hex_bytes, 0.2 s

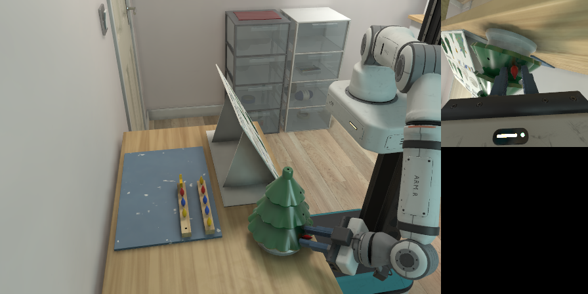R 202 625 561, -71 39 59, -47 36 -81, 24. Base. Camera 1494, 0 56 83, 100 0 0

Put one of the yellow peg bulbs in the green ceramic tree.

7D87FE77A800800800C8E800800800
